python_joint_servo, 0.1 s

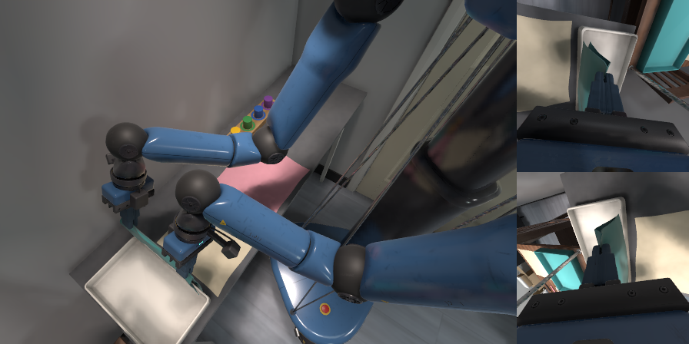R joints 2 19 99 16 -95 -122, 614 -175 182, 37 26 -89, -74 -50 -45, 2. L joints -40 19 99 -27 -108 -26, 506 -18 182, 37 26 -89, 73 51 45, 2. Torso joints 713. Base. Camera 392 158 748, -18 -53 -83, -94 33 -1
right.servo_j([0.037, 0.332, 1.722, 0.277, -1.666, -2.129])
right.gripper.move(0.002)
left.servo_j([-0.704, 0.326, 1.730, -0.479, -1.886, -0.451])
left.gripper.move(0.002)
torso.move(0.713)
base.move(0.000, 0.000, 0.000)

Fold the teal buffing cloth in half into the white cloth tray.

right.servo_j([0.002, 0.385, 1.631, 0.271, -1.610, -2.119])
right.gripper.move(0.001)
left.servo_j([-0.651, 0.344, 1.690, -0.480, -1.843, -0.489])
left.gripper.move(0.004)
